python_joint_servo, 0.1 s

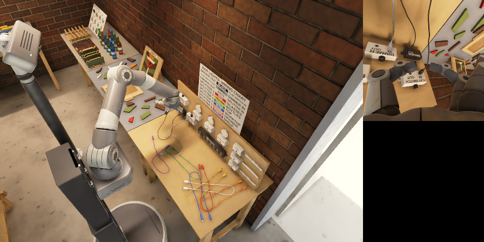R joints -48 54 -34 96 -79 -47 33, 659 351 1072, 25 45 -86, -50 82 28, 27, tips 0 -26 158, 30 124 158, 0 24 160, -30 121 160. Torso joints 985. Base. Camera 19 -713 2280, 38 56 -74, 83 -56 0
arm.servo_j([-0.844, 0.938, -0.600, 1.680, -1.382, -0.823, 0.570])
arm.gripper.move(0.027)
arm.move_thumb(0.000, -0.026, 0.158)
arm.move_index(0.030, 0.124, 0.158)
arm.move_middle(0.000, 0.024, 0.160)
arm.move_ring(-0.030, 0.121, 0.160)
torso.move(0.985)
base.move(0.000, 0.000, 0.000)

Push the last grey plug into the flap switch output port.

arm.servo_j([-0.780, 0.946, -0.580, 1.702, -1.399, -0.947, 0.356])
arm.move_thumb(0.000, -0.027, 0.158)
arm.move_index(0.030, 0.125, 0.157)
arm.move_ring(-0.030, 0.124, 0.157)
